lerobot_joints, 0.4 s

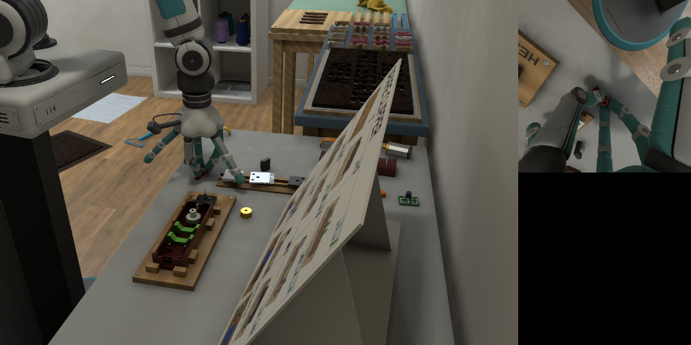R joints -21 25 137 0 19 -66, 386 123 819, 0 0 -100, 5 100 -1, 13, tips 0 -14 147, 113 -36 129, 9 12 147, -9 12 147, -113 -37 129. Torso joints 671. Base. Camera 842 -751 1364, -30 81 -50, 94 34 0
{"j1.pos": -20.7, "j2.pos": 24.6, "j3.pos": 136.8, "j4.pos": -0.5, "j5.pos": 18.7, "j6.pos": -66.3, "grip.pos": 8, "thumb_x.pos": 0.0, "thumb_y.pos": -13.9, "thumb_z.pos": 146.7, "index_x.pos": 112.6, "index_y.pos": -36.2, "index_z.pos": 129.2, "middle_x.pos": 9.0, "middle_y.pos": 11.9, "middle_z.pos": 147.0, "ring_x.pos": -9.0, "ring_y.pos": 12.3, "ring_z.pos": 146.9, "little_x.pos": -112.6, "little_y.pos": -36.5, "little_z.pos": 129.5, "t1.pos": 670.5, "forward.pos": 0.0, "left.pos": 0.0, "turn_left.pos": 0.0}

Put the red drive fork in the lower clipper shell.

{"j1.pos": -20.7, "j2.pos": 24.7, "j3.pos": 136.8, "j4.pos": -0.5, "j5.pos": 18.7, "j6.pos": -66.3, "grip.pos": 0, "thumb_x.pos": 0.0, "thumb_y.pos": -5.5, "thumb_z.pos": 142.1, "index_x.pos": 108.1, "index_y.pos": -34.7, "index_z.pos": 133.2, "middle_x.pos": 3.7, "middle_y.pos": 5.3, "middle_z.pos": 143.1, "ring_x.pos": -3.9, "ring_y.pos": 5.3, "ring_z.pos": 143.0, "little_x.pos": -109.1, "little_y.pos": -35.5, "little_z.pos": 132.0, "t1.pos": 670.5, "forward.pos": 0.0, "left.pos": 0.0, "turn_left.pos": 0.0}
